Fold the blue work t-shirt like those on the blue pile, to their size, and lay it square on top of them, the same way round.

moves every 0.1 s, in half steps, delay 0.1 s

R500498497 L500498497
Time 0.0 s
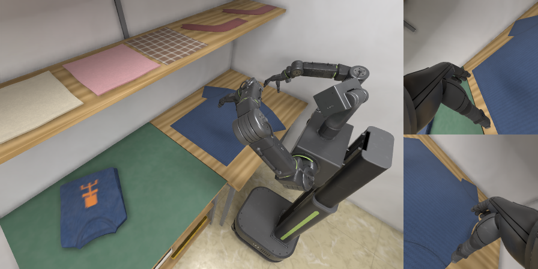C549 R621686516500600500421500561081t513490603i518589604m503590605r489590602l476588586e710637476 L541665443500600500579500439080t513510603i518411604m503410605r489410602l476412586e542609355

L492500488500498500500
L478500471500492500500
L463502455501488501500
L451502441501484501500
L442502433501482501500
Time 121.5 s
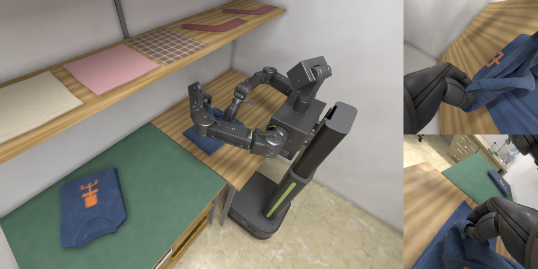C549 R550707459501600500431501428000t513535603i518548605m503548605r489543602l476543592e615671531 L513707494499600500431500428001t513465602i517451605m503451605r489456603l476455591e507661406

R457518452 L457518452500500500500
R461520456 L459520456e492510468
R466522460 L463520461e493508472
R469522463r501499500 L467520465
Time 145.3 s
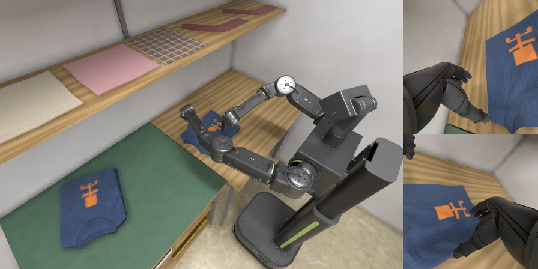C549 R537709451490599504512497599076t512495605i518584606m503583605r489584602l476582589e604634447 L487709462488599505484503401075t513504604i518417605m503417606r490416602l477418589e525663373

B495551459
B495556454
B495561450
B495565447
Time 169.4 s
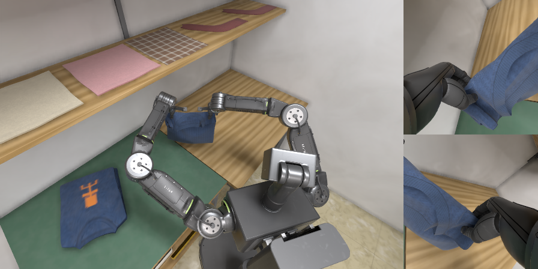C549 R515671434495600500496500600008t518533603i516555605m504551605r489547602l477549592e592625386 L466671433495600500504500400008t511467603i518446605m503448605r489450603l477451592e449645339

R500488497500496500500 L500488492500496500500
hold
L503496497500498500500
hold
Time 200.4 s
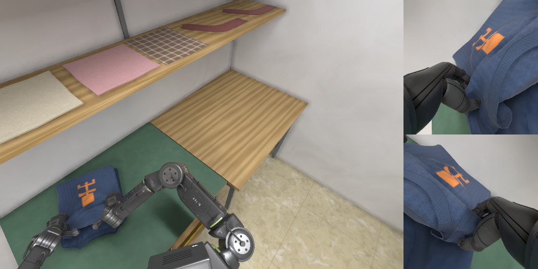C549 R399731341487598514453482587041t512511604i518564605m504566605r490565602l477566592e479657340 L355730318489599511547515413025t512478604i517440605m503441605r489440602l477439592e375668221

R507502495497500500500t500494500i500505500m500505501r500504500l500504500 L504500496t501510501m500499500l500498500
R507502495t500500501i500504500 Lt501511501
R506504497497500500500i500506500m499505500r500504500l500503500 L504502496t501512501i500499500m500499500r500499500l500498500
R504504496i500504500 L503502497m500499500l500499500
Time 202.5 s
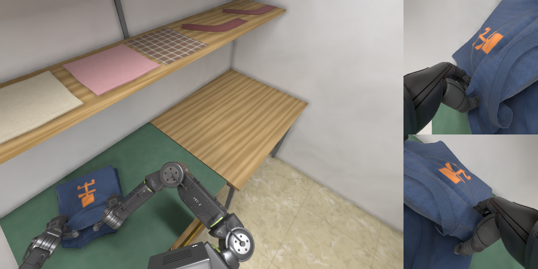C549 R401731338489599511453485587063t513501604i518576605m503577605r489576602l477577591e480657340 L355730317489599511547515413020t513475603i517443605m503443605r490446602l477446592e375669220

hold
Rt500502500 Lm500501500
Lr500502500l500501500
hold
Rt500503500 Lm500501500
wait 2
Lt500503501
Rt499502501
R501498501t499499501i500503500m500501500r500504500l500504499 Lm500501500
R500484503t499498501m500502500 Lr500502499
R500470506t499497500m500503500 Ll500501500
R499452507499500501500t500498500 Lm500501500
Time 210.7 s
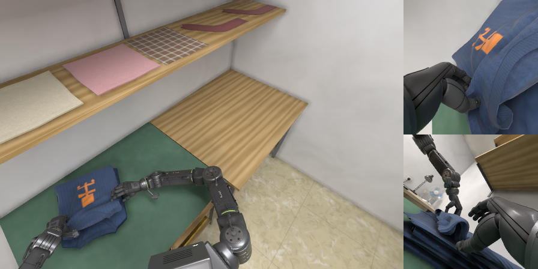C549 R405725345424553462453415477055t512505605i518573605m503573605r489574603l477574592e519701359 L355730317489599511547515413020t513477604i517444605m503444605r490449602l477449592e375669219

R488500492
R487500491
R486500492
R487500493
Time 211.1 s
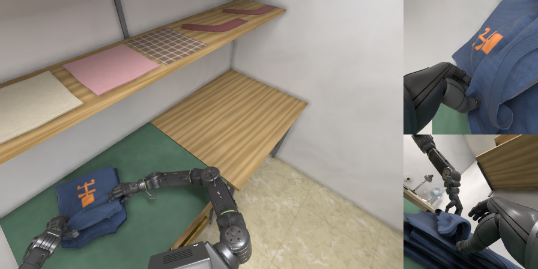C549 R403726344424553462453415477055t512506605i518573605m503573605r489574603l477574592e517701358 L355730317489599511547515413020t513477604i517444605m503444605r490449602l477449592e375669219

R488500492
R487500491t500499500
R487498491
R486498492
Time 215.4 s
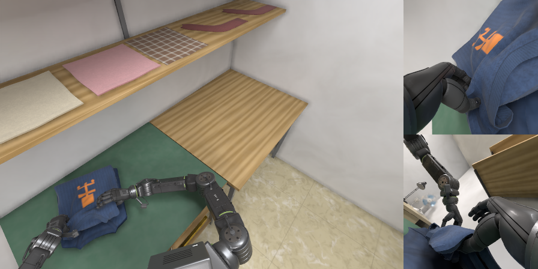C549 R396718334419542460462409481055t513505605i518573605m503572605r489574603l477575592e511706355 L355730317489599511547515413020t513477604i517444605m503445605r490449602l477449592e375669219

hold
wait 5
R505500494t500499500r500498500l500499500
R508502491t500504500i500498500m500498500r500494500l500494500
R511506488t500501500r500499500l500498500
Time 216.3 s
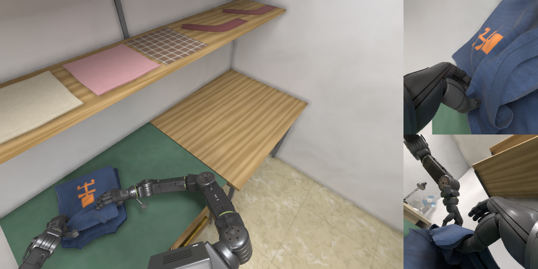C549 R396718333419542460462409481055t513505605i518573605m503572605r489573603l477574592e511707355 L355730317489599511547515413020t513477604i517444605m503445605r490449602l477449592e375669219

R512506487t500504500i500495500m500495500r500495500l500496500
R511508488t500504500i500495500
R508508491i500495500m500495500r500495500l500496500
R507506495501500501500t500504500i500495500m500496500r500496500l500497500
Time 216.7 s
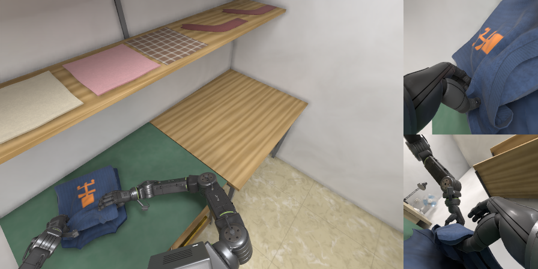C549 R397719332419542460462409482048t513508605i518569605m503568605r489568603l477569592e513708355 L355730317489599511547515413020t513477604i517444605m503445605r490449602l477449592e375669219

R504506498t500504500i500495500m500495500r500495500l500496500
R504506501t500504500i500496500m500496500
R504506501t500504500i500495500m500495500r500495500l500495500
R504506501t500505500
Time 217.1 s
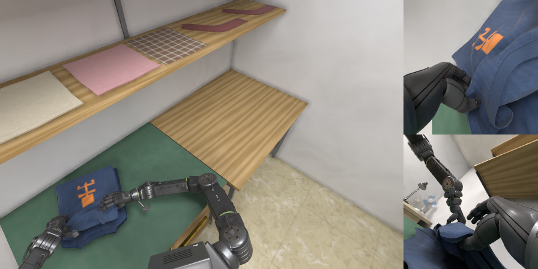C549 R398720331419542460462409481038t512512605i518563605m503563605r489563603l477565592e513709354 L355730317489599511547515413020t513477604i517444605m503445605r490449602l477449592e375669219

R506506500t500505500i500495500m500495500r500495500l500495500
R506506500t500505500
R506506500t501506500i500495500m500495500r500495500l500495500
R504506501t501506500
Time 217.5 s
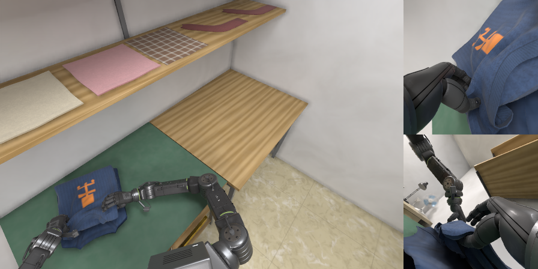C549 R398722331419542460462409481028t512517605i518558605m503558605r489558603l477560592e514709354 L355730317489599511547515413020t513477604i517444605m503445605r490449602l477449592e375669219

R504506501t500506500i500495500m500495500r500495500l500495500
R504506501t500506500
R504506501t500504499m500498499r500495499l500494500
R504506501t501510497i500494498m500497499r500494499l500493500
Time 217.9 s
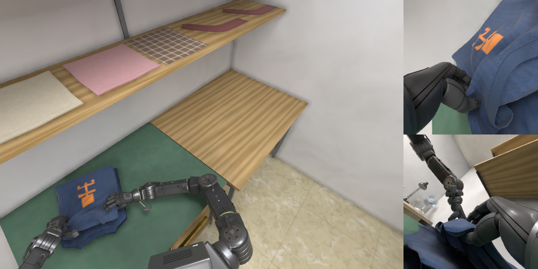C549 R399723332419542460462409481016t512524605i518553606m503553606r489553603l477554592e514710354 L355730317489599511547515413020t513477604i517444605m503445605r490449602l477449592e375669219

R506506500t502515495i500491497m500495498r500494500
Rt502514496
hold
hold
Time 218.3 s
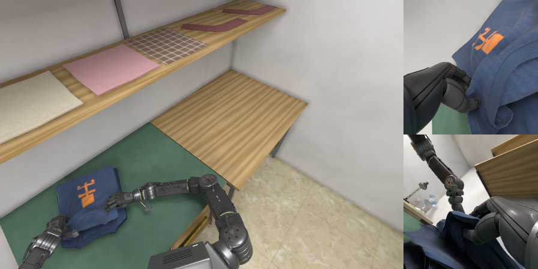C549 R399724332419542460462409481006t513531603i518549605m503550604r489547603l477548592e514710354 L355730317489599511547515413020t513477604i517444605m503445605r490449602l477449592e375669219

Ri499493498m500497499r500498499l500499500
Rt501510496
Ri499492498l500499500
Rm500496499
hold
Rt501511496r500498500l500499500
Ri500492497
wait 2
Rt501512496
L501496499i500501500r499500500l500499500
L501490499t500503501i500499500m500498500r500496500l500495500
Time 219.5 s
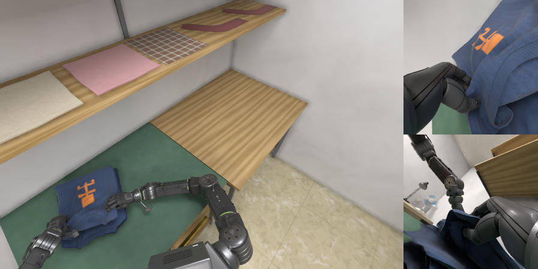C549 R399724332419542460462409481005t513531603i518549605m503548605r489545603l476546592e514710354 L355730317489599511547515413020t513477604i517444605m503445605r490449602l477449592e375669219

Rl500499500 L501478499t500506501i500495500m500494500r500490500l500492500
Rm501496499r501498499 L501468499t500508501i500493500m500492500r500488500l500490500
L503456497t500505500i500496500m500496500r500492500l500491500
Ri499491497 L504450498t500506500i500495500m500495500r500493500l500491500
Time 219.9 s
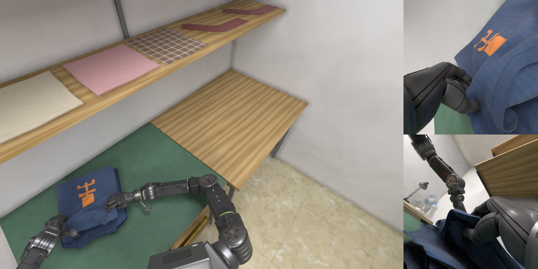C549 R399724332419542460462409481005t513531603i518549605m503548605r489545603l476545592e514710354 L355727317489599511547514413032t513483605i517438605m503438605r489439602l477440592e375668219

L506452497501500501500t500503500i500497500m500497500r500497500l500495500
L505462494506502503500t500504500i500496500m500496500r500496500l500496500
L508472488512502505500
L513480482517504505500
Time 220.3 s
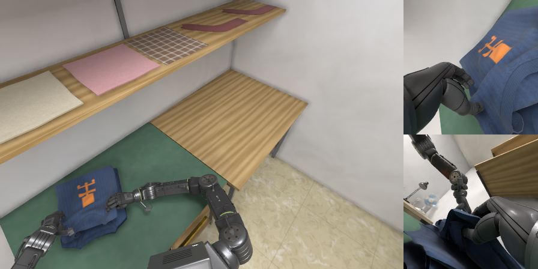C549 R399724332419542460462409481005t513531603i517549605m504548605r490545602l476545592e514710354 L355720317488599512546516413040t512487605i517434605m503434605r489434602l476433592e375665217

L519484477520504508500
L524486471523506508500
L528490466524506509500
L534492463524506509500
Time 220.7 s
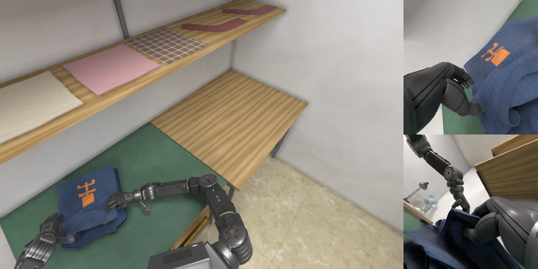C549 R399724332419542460462409481005t513531603i517549605m504548605r490545602l476545592e514710354 L358718313485596523544527414042t512488605i517433605m503433605r489433602l476432592e376667210

L538498459527506509500
L541502459527508509500
L541506459527508509500
L539512460527508509500
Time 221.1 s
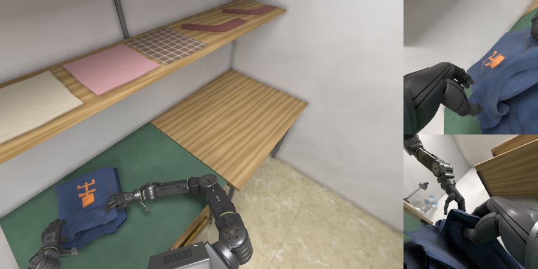C549 R399724332419542460462409481005t513531603i517549605m504548605r490545602l476545592e514710354 L363717308481591537539542418042t512488605i517433605m503433605r489433602l476432592e377673199

L537518463527508509500
L533522467526508510500
L529526472524506509500
L523528478523506508500
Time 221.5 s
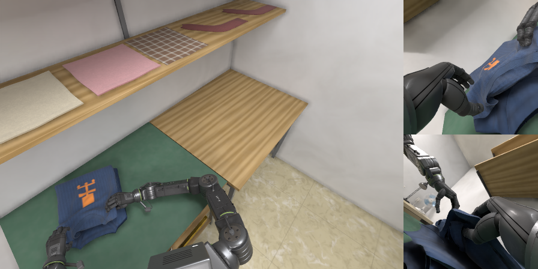C549 R399724332419542460462409481005t513531603i517549605m504548605r490545602l476545592e514710354 L368720303478583550533555423042t512488605i517433605m503433605r489433602l476432592e380678190

L518530484520506508500
L512530490519506506500
L508522494514504505500
L506514497
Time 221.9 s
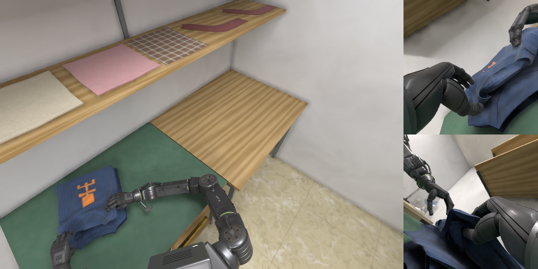C549 R399724332419542460462409481005t513531603i517549605m504548605r490545602l476545592e514710354 L371724301476576560529565429042t512488605i517433605m503433605r489433602l476432592e382682187

hold
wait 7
L501498501
hold
hold
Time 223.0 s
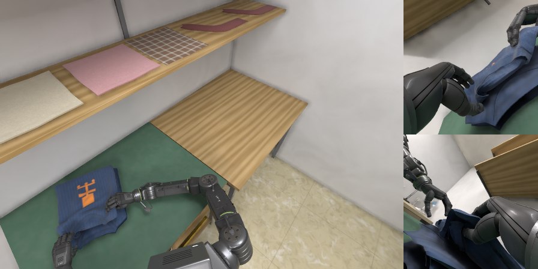C549 R399724332419542460462409481005t513531603i517549605m504548605r490545602l476545592e514710354 L371725301476575562528567431042t512488605i517433605m503433605r489433602l476432592e382683187

hold
hold
L503496506507502504500t500499500i500501500m500501500r500501500
L502494513516502506500t500498500r500502500l500501500
L501494520523502510500t501493500i500503500m500502500e492514520
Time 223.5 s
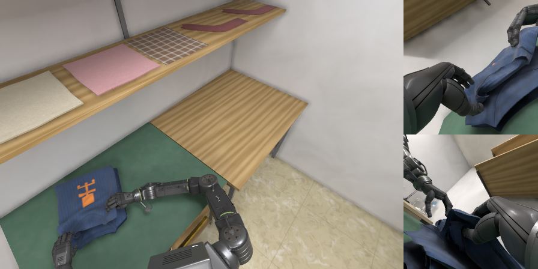C549 R399724332419542460462409481005t513531603i517549605m504548605r490545602l476545592e514710354 L371725301475573563527568432041t512488605i517434605m503434605r489433602l476432592e382683187

L501494525527500512500t500498500m500502500r500502500e490518529
L498494528527500512500t500494499i500504499m500502499l500502500
L498496528526500510500t499500500i500502500m500502500r500502500l500501500
L493498526523500508500l500502500
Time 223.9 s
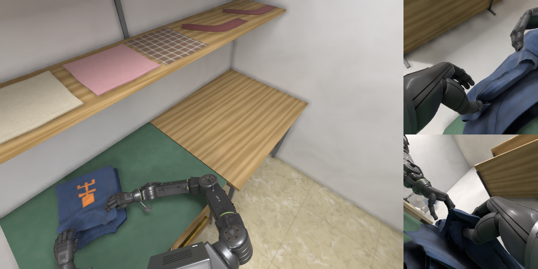C549 R399724332419542460462409481005t513531603i517549605m504548605r490545602l476545592e514710354 L370724305471562573522578442033t513483604i517437605m503436605r489436602l476434592e381686190

L488500525519500506500t500501500i500501500m500502500r500502500
L483500522513500504500t501496500i500502500m500501500r500506500l501506500
L481500518509500502500t500499500i500501500m500501500r500501500l501502500
L485500511
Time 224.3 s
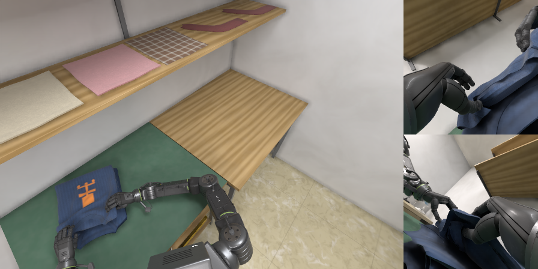C549 R399724332419542460462409481005t513531603i517549605m504548605r490545602l476545592e514710354 L368724309470554578520584449031t513482604i517439605m503438605r489440602l477437592e380689195

Lt500502500
hold
hold
L503498500
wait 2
L506494500
L507488501
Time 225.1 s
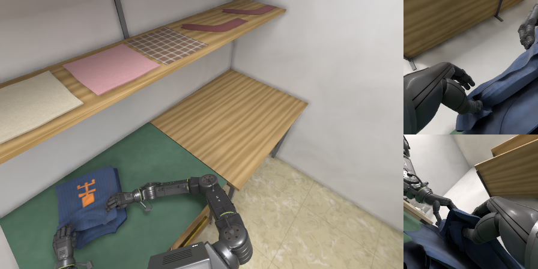C549 R399724332419542460462409481005t513531603i517549605m504548605r490545602l476545592e514710354 L366724311469553579519585451032t513483604i517439605m503438605r489438602l477437592e379690196

L504488504
L500490508t500499500r500502500l500501500
L495494512t500494500i500503500m500501500r500506500l500506500
L491498513t500499500i501500500m500501500r500501500l499500500
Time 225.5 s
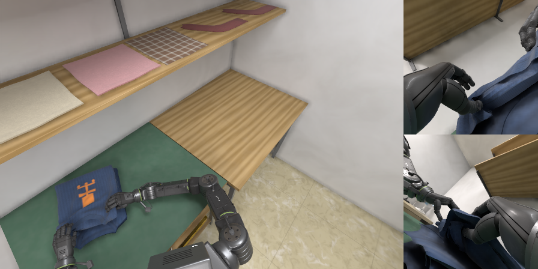C549 R399724332419542460462409481005t513531603i517549605m504548605r490545602l476545592e514710354 L366723311469553579519585451032t513483604i517439605m503438605r489438602l477437592e379690197

hold
Li500499500
hold
hold
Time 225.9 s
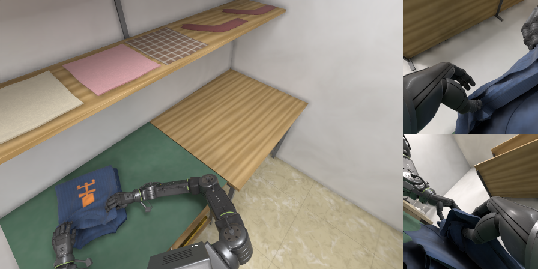C549 R399724332419542460462409481005t513531603i517549605m504548605r490545602l476545592e514710354 L365723313469553579519585451030t513482604i518439605m503439605r489440602l476437592e379690198

Ll501500500
hold
Lt500499500i500501500m500501500r500501500
L501498501493498499500t500496500i500502500r500505500l500505500
L500500503484498496500t500499500i500501500r500503500l500503500
L500502503477498492500t500499500r500504500l500504500
L501502501473500491500t500495499i500503500m500502500r500503500l500504500
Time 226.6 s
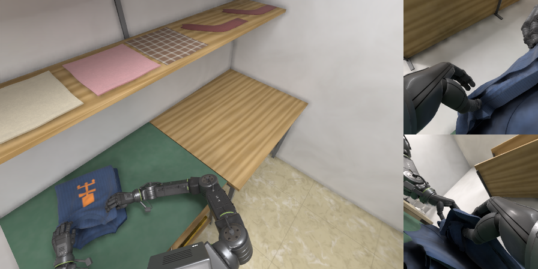C549 R399724332419542460462409481005t513531603i517549605m504548605r490545602l476545592e514710354 L365723313469555577520583448027t513480604i518441605m503440605r489443602l477440592e379689198

L503502500474500490500t500497500m500503500r500502500l500503500
L503502500477500492500t500496500i500505500m500505500r500502500l500503500
L504504498481500494500t500497500i500505500m500505500r500502500l500503500
L504504498487502496500t500497500i500505500m500505500r500503500l500503500
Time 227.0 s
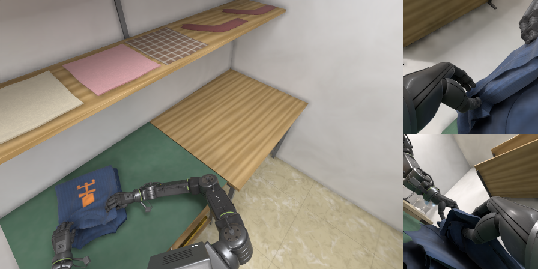C549 R399724332419542460462409481005t513531603i517549605m504548605r490545602l476545592e514710354 L365724313472567569525574438021t513477604i518444605m503443605r489445602l477444592e378686198

L505506494491500498500t500497500i500505500m500505500r500506500l500506500
L507506490t500497500i500505500m500505500l500506500
L507504490499500499500t500497500i500505500m500505500r500506500l500506499
Lt500496500i500506500m500505500r500506500l500506499
